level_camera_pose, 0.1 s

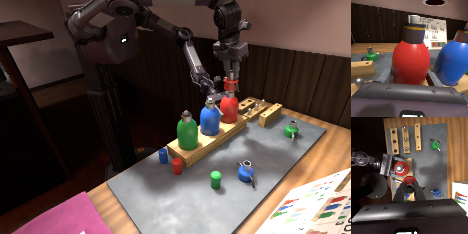R 188 283 720, 17 97 15, 65 0 -76, 24. L 204 482 777, 36 21 -91, -93 0 -37, 78. Base. Camera 585, -4 53 85, 100 8 0
R547571430517597515565500424024 L551620444536521409407500463078 B500500500

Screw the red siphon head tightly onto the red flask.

R548569435515598516575500434012 L551620444536521409407500463062
